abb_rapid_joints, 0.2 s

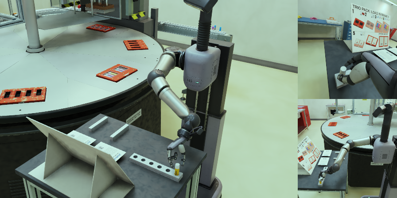R joints 87 -5 70 66 41 69 -30, 615 162 953, 44 43 -79, 70 -71 0, 18, tips 13 18 104, 13 61 106, 6 37 62, -8 34 55. Torso joints 825. Base. Camera 1545 567 1791, -76 -45 -47, -52 85 3
MoveAbsJ [87.5,-5.4,70.3,66.2,41.1,68.5,-30.4], vmax, fine, tool0;
g_MoveTo 18.1;
Set_thumb [12.8,18.0,104.4];
Set_index [12.9,60.7,105.8];
Set_middle [5.5,36.7,62.4];
Set_ring [-8.4,33.7,55.4];
Set_torso [824.7];
Set_base [0.0,0.0,0.0];

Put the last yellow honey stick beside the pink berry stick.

MoveAbsJ [87.2,-5.7,70.1,65.7,40.9,68.3,-30.2], vmax, fine, tool0;
g_MoveTo 17.9;
Set_thumb [13.0,17.4,104.4];
Set_index [12.8,61.3,105.7];
Set_middle [4.7,36.2,61.9];
Set_ring [-8.4,33.7,55.3];
Set_base [-0.1,-0.1,0.0];
